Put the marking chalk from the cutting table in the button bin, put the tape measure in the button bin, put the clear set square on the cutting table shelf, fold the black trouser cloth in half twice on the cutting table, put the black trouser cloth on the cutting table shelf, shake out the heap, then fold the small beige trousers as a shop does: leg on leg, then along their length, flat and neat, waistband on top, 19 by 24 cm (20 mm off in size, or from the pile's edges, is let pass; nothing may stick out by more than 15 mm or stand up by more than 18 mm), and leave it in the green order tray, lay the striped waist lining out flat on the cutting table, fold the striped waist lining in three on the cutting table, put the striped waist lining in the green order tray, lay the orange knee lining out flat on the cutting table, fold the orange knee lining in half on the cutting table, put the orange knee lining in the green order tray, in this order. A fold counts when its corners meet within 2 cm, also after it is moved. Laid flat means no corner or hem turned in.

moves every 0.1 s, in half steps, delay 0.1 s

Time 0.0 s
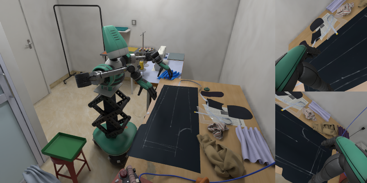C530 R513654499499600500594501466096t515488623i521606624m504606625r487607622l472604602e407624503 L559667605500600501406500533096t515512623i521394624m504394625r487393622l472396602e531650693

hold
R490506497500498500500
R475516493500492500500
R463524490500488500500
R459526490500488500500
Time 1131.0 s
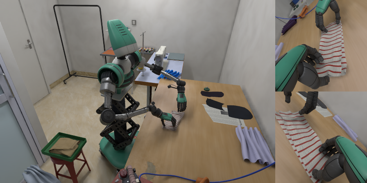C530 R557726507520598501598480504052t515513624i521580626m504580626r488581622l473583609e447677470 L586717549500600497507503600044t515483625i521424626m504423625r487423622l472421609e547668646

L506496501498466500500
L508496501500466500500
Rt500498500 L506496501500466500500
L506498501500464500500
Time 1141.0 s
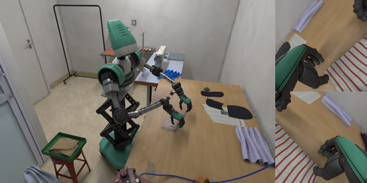C530 R572719500501600499596498473038t515520624i521573625m504573626r488574622l473576609e467680477 L597717544502600499425502566036t515479624i521428625m504427625r487426622l472424609e547671641

R499504508500496502500t500508499i500496499m500497499 L502506498500508502500t500493499i500503500m500502500
R499508512500492502500t500501500i500498500m500497500l500499500 L502508498502514502500t500499500i500501500r500502500l500502500
R499512512500490502500t500506499i500497499m500498499l500499500 L502510498502516502500t500495500i500502500m500501500
R499518508500492502500t501513497i500493499m500496499 L500516498t501486497i500507499m500504499
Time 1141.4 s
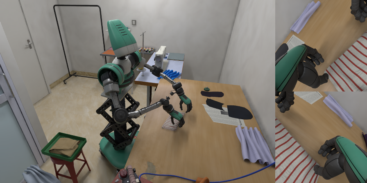C530 R572720501501600499597499476031t515525624i521570625m504571625r488571622l472573609e468681477 L597718544501600500429501571031t515475623i521429625m504429625r487429622l472427609e547670640

R498520504t500501500i500500501m500499500 L500520500500504500500t500499500i500501500m500501500
R498522500t500506499i500497500m500498500 L500522500t500505501
R498522500t499491502i500504501m500502501 L500522500
R500518500 L500520500
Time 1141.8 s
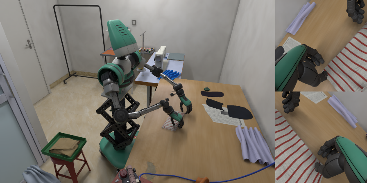C530 R571724502500600500598500480023t516531623i521568625m504569625r488571622l472573609e467681478 L598722544500600500433500574023t516469623i521432625m504431625r487429622l472427609e546671639

R500512500 L500512500
hold
hold
L500500500
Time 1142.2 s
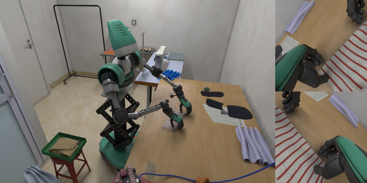C530 R571727502500600500598500480032t515524624i521570625m504570625r488571622l472573609e467682478 L598725544500600500433500574032t515477624i521430625m504430625r487429622l472427609e546672639

hold
hold
R500500500 L498500500
R500502500 L498502500
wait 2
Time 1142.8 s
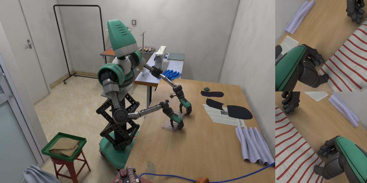C530 R571727502500600500598500480032t515523624i521570625m504570625r488571622l472573609e467682478 L597726544500600500433500574032t515477624i521430625m504430625r487429622l472427609e546672639

hold
R500500500 L500500500
R500502500 L500502500
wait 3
R500502500 L500500500
L500502500
R500504500t501500500
hold
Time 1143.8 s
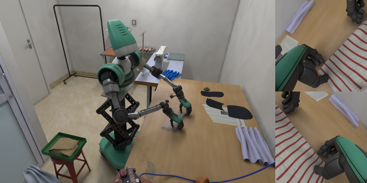C530 R571728502500600500598500480032t515523624i521570625m504570625r488571622l472573609e467682478 L598726544500600500433500574032t515477624i521430625m504430625r487429622l472427609e546673639

hold
Rt501500501 L500502500
L500504500
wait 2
R500504500
Rt501499500
Rt501504500i500497500m500497500r500497500l500498500 Lt500498500i500501500m500502500r500503500l501503500
R496504500t500506500i500495500m500495500r500494500l500495500 L498504502t500495500i500503500m500504500r500505500l501505500
R494504501i500495500m500495500 L496504504r500505500l500505500
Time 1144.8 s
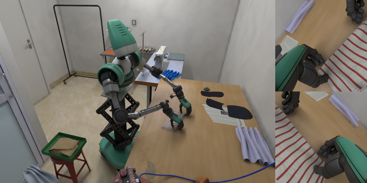C530 R571728502500600500598500480031t515524625i521570625m504570625r488570622l472573609e467682478 L597726544500600500433500574031t515477624i521430625m504430625r487429622l472427609e546673639

R494504501t500507500i500495500m500495500r500494500l500495500 L497502506i500503500m500504500r500505500l500505500
R494504501t500506499i500495500m500495500r500494500l500494500 L497502506t500496500i500503500m500504500r500505500l500505500
R494504501t500507499i500495500m500495500r500494500 L496502504t500496500i500503500m500504500r500505500l500505500
R494504501t500506500i500495500m500495500r500494500l500494500 L496502504i500503500m500504500r500505500l500505500
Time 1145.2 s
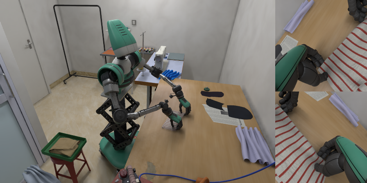C530 R570728503500600500598500480019t515530625i521563626m504563625r488563622l472566609e466682478 L597726545500600500433500574022t515471624i521434625m504435625r487436622l472434609e545673640

R494504501i500495500m500494500r500494500l500494500 L496502504t500497500i500503500m500504500r500505500l500505500
R492504503t500505500i500494500m500494500r500494500l500494500 L497502506t500496500i500503500m500504500r500505500l500506500
R492504503t500506500i500494500m500494500r500494500l500494500e493496493 L497502506i500504500m500504500r500505500l500506500
R492504501t500506500i500494500m500494500r500494500l501494500 L496502504t500497500m500504500r500505500l500506500
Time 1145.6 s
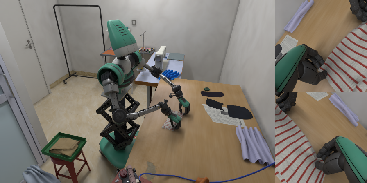C530 R569728503500600500598500480007t515535625i521558626m504557626r488555622l472559610e465682478 L596726546500600500433500574013t515467624i521437625m504440625r487442622l472441609e545673641

R492504501t501506499i500493499m500494499r500494500l501494500 L496502504t500497500i500504500m500504500r500505500l500506500
R492504501t500508499i500492498m500493499r500495499l500494500 L497500506t500497500i500504500m500505500r500505500l500506500
Rt500506499i500495499m500497499 Lt500496500i500505500m500505500r500505500l501505500
Rt501515495i499490497m500495497 L498502502t499496500i500505500m500505500r500505500
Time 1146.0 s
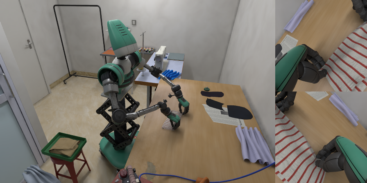C530 R568728503500600500598500480001t515538625i521554627m504553627r488548622l472551610e464682477 L595726547500600500433500574006t516464624i521441625m504444625r487448622l472448610e545673643

Rt503526489i498484494m500491495 Lt499495500i500506500m500506500
R498506500t504533484i498480491m501489494 Lt499495500i500506500m500506500
Lt500493500i500508499m500506499
Lt500497499i500509498
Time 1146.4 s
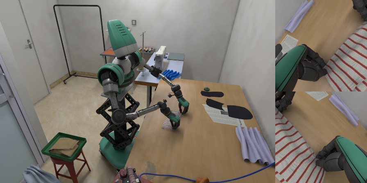C530 R567728503500600500598500480000t515540625i520554627m503553626r488547621l472549610e464682477 L595726547500600500433500574001t515463625i521444627m504448627r487453622l473451610e545673643

L500504502t500490497i500507498m501505498
Rt503530486 Lt501478492i499513495m501509496
Lt503467486i498516493m501511494
Lt503465484i498517492m501512494
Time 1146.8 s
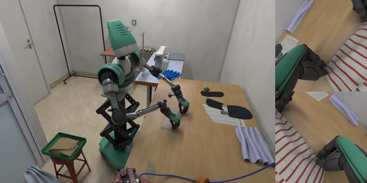C530 R567728503500600500598500480000t516542625i520555627m505552626r488547621l472549610e464682477 L595726547500600500433500574000t516463626i521448626m504450627r487453622l473451610e545673643

Lm502511494
hold
hold
hold
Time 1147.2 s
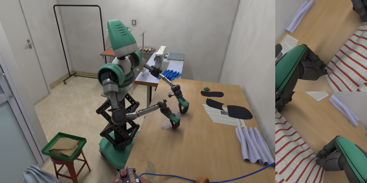C530 R567728503500600500598500480000t516542625i520555627m505552626r488547621l472549610e464682477 L594726547500600500433500574000t515463626i520449626m504451627r487453622l473451610e545673643

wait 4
R498500498 L500498502
R496494498 L500494502
R496486498 L500484502e505488506
R496480498 L498476502
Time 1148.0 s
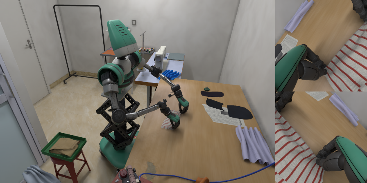C530 R567727504500600500598500480000t516542625i520556627m505552626r488547621l472549610e464682476 L594726547500600500433500574000t515463626i520449626m506450627r487453622l473451610e545673643

R496476500 L498474504
R496478500 L498476504
R498480498 L500480502
R498486498 L500486502
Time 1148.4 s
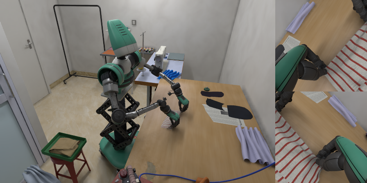C530 R566723504500600500598500480000t516542625i520556627m505552626r488547621l472549610e464680476 L594721547500600500433500574000t515462626i520449626m506450627r487453622l473451610e546671644

L500492502
hold
hold
R496492500 L498490502
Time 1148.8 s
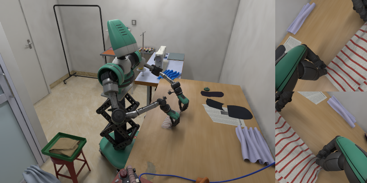C530 R566721504500600500598500480000t516542625i520556627m505552626r488547621l472549610e464680475 L593719547500600500433500574000t515462626i520449626m506450627r487453622l473451610e546670645

R490482503 L494480505
R486472505 L491470509
R483464508 L485462510
R481460508 L485458512
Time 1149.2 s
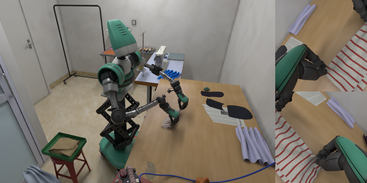C530 R565717505500600500598500480000t516542625i520556627m505552626r488547621l472549610e463679474 L592715548500600500433500574000t515462626i520449626m506450627r487453622l473451610e546670646

R481460508 L485458512
R483460508 L485458510
R483460506 L485458510
R485458506 L485458510
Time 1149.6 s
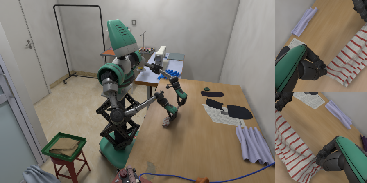C530 R561708507500600500598500480000t516542625i520556627m505552626r488547621l472549610e463678473 L588706550500600500433500574000t515462626i520449626m506450627r487453622l473451610e547667649

R485460508 L487458511
R486468505 L489464509
R488476503 L493474507
R494486501 L496488504
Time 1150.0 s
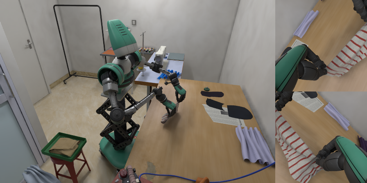C530 R558701509500600500598500480000t516543625i520556627m505553626r488547621l472549610e463676472 L585699552500600500433500574000t515462626i520449626m506450627r487453622l473451610e547665651

hold
hold
L502498502
hold
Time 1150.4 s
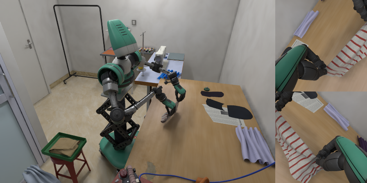C530 R558700509500600500598500480000t516543625i520556627m505553626r488547621l472549610e463676471 L585698552500600500433500574000t515462626i520449626m506450627r487453622l473451610e547665652

B500500499
B499500495
B498501487
B496502478
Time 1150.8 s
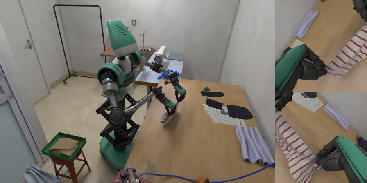C530 R557700508500600500598500479000t516543625i520556627m505553626r488547621l472549610e462676471 L585698552500600500433500574000t516462626i520449626m506450627r487453622l473451610e548665651

B495503469
B493503461
B492504453
L500498500 B491505446
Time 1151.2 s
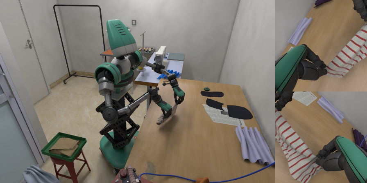C530 R547700500500600500595500469000t516543625i520556627m505553626r488547621l472549610e451676473 L579698541500600500441500581000t515462626i520449626m506450627r487453622l473451610e552665645

B490505440
B489506434
B488506429
B487507425
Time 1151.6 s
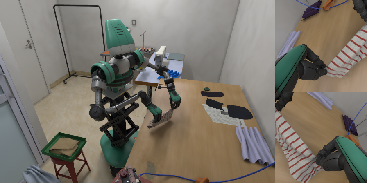C530 R527700489500600500588500452000t516543625i520556627m505553626r488547621l472549610e429676479 L566698523500600500457500590000t515462626i520449626m506450627r487453622l473451610e558665631

B487507421
B486507418
B486507417
B486508416
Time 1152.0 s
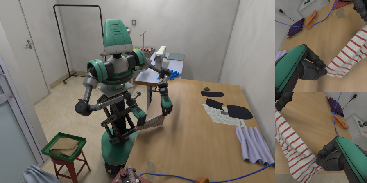C530 R503700481500600500576500435000t516543624i520556627m505553626r488547621l472549610e402676493 L547698506500600500477500597000t515462626i520449626m506450627r487453622l473451610e562665611

B486508416
B486508417
B487507419
B487507421
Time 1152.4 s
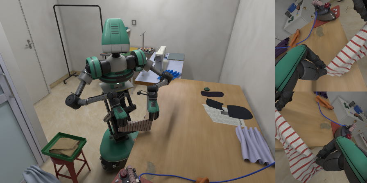C530 R468700478500600500556500417000t517543624i520556627m505553626r488547621l472549610e377676515 L518698490500600500504500600000t515462626i520449626m507450627r487453622l473451610e562665590

B487507425
B488506430
B489505435
B490505441
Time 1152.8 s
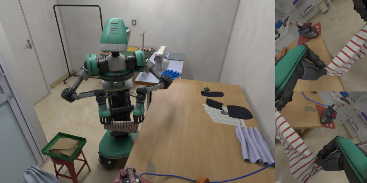C530 R444700482500600500538500408000t517543624i520556627m505553626r488547621l472549610e360676539 L495698484500600500524500597000t515462626i520449626m507450627r487453622l473451610e556665571

B491505447
B493504454
B494503462
B495503471
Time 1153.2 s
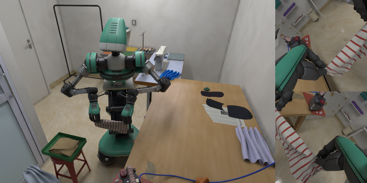C530 R423700490500600500522500402000t517543624i520556627m505552626r488547621l472549610e351676559 L474698483500600500540500592000t515462626i520449626m507450627r487453622l473451610e550665558

B496502479
B498501487
B499499494
B500497492
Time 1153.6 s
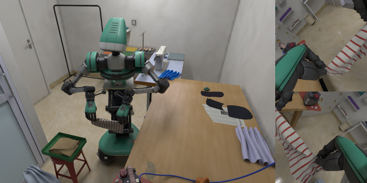C530 R417700493500600500516500401000t517543624i520556627m505552626r488547621l472549610e349676567 L468698483500600500545500589000t515462626i520449626m507450627r487453622l473451610e547665553

B499492481
R496500500 B498487468
B498482457
B497478446
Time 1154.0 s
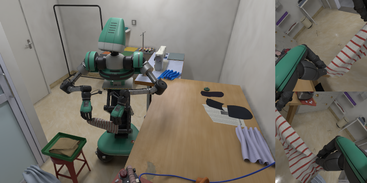C530 R406700496500600500510500400000t517543624i520556627m505552626r488547621l472549610e343676573 L455698482500600500551500586000t515462626i520449626m507450627r487453622l473451610e541665549

B496475437
B496472431
B496470426
B495469422
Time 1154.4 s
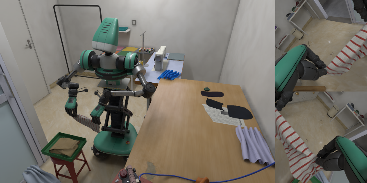C530 R373700508500600500490500400000t517543624i520557627m505552626r488547621l472549610e328676595 L419698486500600500567500575000t514462626i520449626m507450627r487453622l473451610e517665535

B495468421
B495469422
B495470425
B496472430
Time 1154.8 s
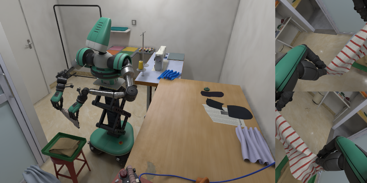C530 R337700532500600500468500405000t517543624i520557627m505552626r488547621l472549610e313676626 L376698499500600500582500557000t514462626i520449626m507450627r487453622l473451610e484665525

B497475438
B497479447
B498483457
B499487468
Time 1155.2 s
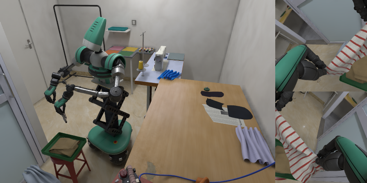C530 R316700553500600500453500412000t517543624i520557627m505552626r488547621l472549610e307676654 L350698514500600500590500543000t514462626i520449626m507450627r487453622l473451610e456665522

B499492480
hold
hold
hold
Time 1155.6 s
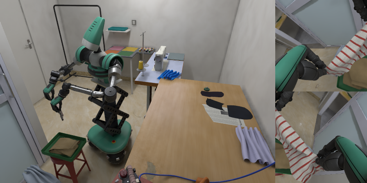C530 R308700562500600500447500415000t518543624i520557627m505552626r488547621l472549610e306676664 L340698522500600500593500537000t514462626i520449626m507450627r487453622l473451610e446665522

hold
hold
R498500502 L498498502
hold
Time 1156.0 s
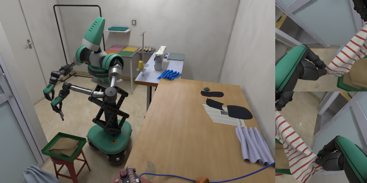C530 R309700562500600500447500415000t518543624i520557627m505552626r488547621l472549610e307676663 L340698521500600500593500538000t514462626i520449626m507450627r487453622l473451610e447665522

hold
hold
hold
hold
R497508494500496500500 L504508500500496500500
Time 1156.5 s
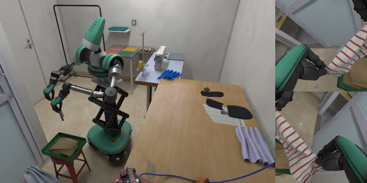C530 R309700562500600500447500415000t518543624i520557627m505552626r488547621l472549610e306676663 L340698521500600500593500538000t514462626i520449626m507450627r487453622l473451610e446665522

R495518486500490500500 L508518499500490500500
R492528479500484500500 L514530499500484500500
R491536473500480500500 L516536498500480500500
R491540469500476500500 L516542500500478500500
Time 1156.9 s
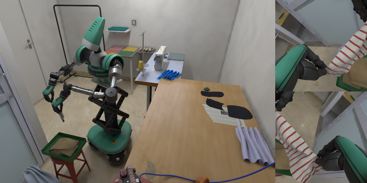C530 R308703559500600500453500412000t517543624i520557627m505552626r488547621l472549610e307676663 L342701521500600500590500544000t514462626i520449626m507450627r487453622l473451610e448666523

R489542469498476500500 L516542500500476500500
R489542469498476500500 L518542500500476500500
R491542469500476500500 L516540500500478500500
R493544471500478500500 L516542502500478498500
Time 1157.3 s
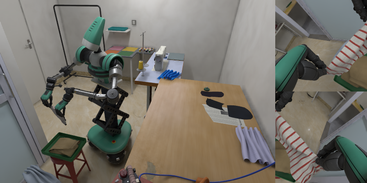C530 R305712553500600500469500405000t517543624i520557627m505552626r488547621l472549610e308677660 L345710521500600500581500559000t514462626i520449626m507450627r487453622l473451610e450671525

R493546471498478500500 L517546506500478498500
R495550472498478500500 L515550508500478500500
R497550472498478502500 L515550508500478500500e503518514
R499550472500478502500 L515550508500478500500e501516512
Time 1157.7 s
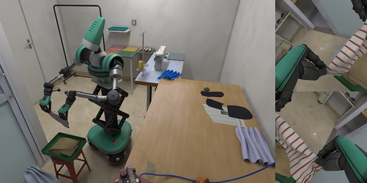C530 R304722546501600500485500401000t517543624i520557627m505552626r488547621l472549610e309679655 L348720522500600500570500571000t515462626i520449626m507450627r487453622l473451610e451675528

R497548474500478500500 L515546508500480500500
R498540478498482500500 L513540507500482500500
R498530484498486500500 L509528505500488500500
R499514492 L506514503500494498500
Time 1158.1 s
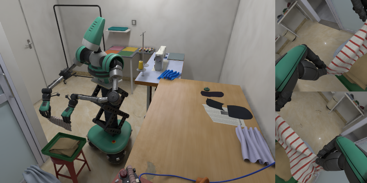C530 R304732541500600500500500400000t517543624i520557627m505552626r488547621l472549610e311680649 L351730523500600500559500581000t515462626i520449626m507450627r487453622l473451610e451679531

hold
R498500500
R498500500
hold
R498504500 L500504500e502510504
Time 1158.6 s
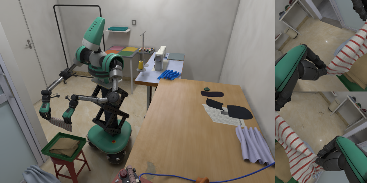C530 R304734540500600500503500400000t517543624i520557627m505552626r488547621l472549610e311680647 L352732524500600500556500583000t515462626i520449626m507450627r487453622l473451610e451680532

R498516500e502518500 L500514500e503532514
R498530502e502538500 L502528502e504554520
R498542502e502552500 L502540500e504568520
R500552500502500500500e502558500 L502550500e502576522
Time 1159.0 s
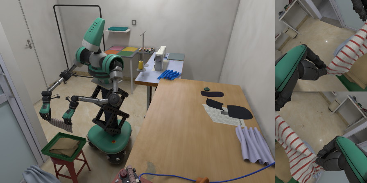C530 R304737540500600500503500400000t517543624i520557627m505552626r488547621l472549610e312684647 L352735524500600500556500583000t515462626i520449626m507450627r487453622l473451610e451686534

R498556500e502558498 L502554500500500500500e502574522
R498548500e498554500 L502548500e500566516
R498538500e494552501 L500538498e499560508
R498538500e494552501 L502540500e499560508
